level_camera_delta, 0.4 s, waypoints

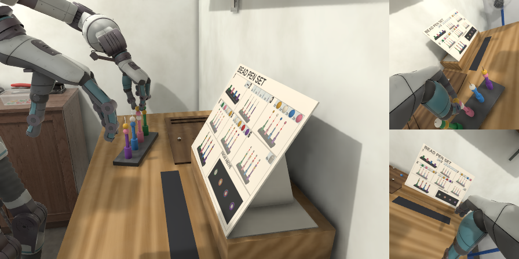R -226 193 499, 0 100 0, 100 0 -1, 119, tips 21 -14 152, 30 130 154, 6 130 155. L -214 317 1055, 0 100 0, -88 0 47, 5, tips 22 -39 153, 24 -73 156, 9 -55 81. Base. Camera 482, 0 37 93, 100 1 0

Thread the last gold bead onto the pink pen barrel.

R500500500t500500500i500500500 L500500500500499500502t500502500i500499500m500500500 B500500500
